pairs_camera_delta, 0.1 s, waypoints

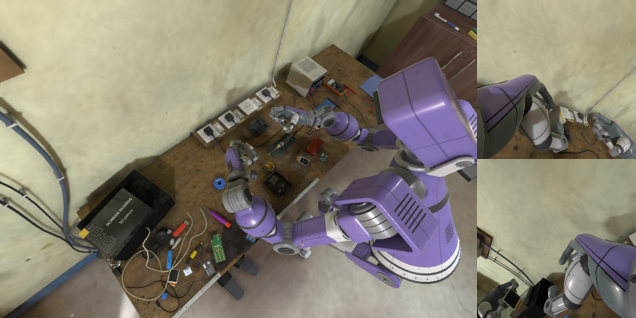R 148 -137 865, -75 59 -29, -66 -69 29, 28, tips 16 17 107, 16 77 108, 6 44 75, -10 40 66. L 38 -41 778, 59 -42 69, 75 60 -27, 18, tips 16 -24 107, 17 -68 107, 6 -45 63, -10 -43 56. Camera 1618, 7 -44 -90

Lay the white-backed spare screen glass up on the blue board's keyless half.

R: position x=+0 y=+0 z=+0 grip=-1 thumb thumb_x=+1 thumb_y=+0 thumb_z=+0 index index_x=+0 index_y=+0 index_z=+0 middle middle_x=-1 middle_y=+0 middle_z=+0 ring ring_x=+0 ring_y=+0 ring_z=+0 | L: position x=+57 y=-57 z=+42 rotation rx=+11.2 ry=+11.7 rz=+1.0 grip=-15 thumb thumb_x=+0 thumb_y=-4 thumb_z=-2 index index_x=+1 index_y=+6 index_z=-2 middle middle_x=+0 middle_y=+0 middle_z=+0 ring ring_x=+0 ring_y=+0 ring_z=+0
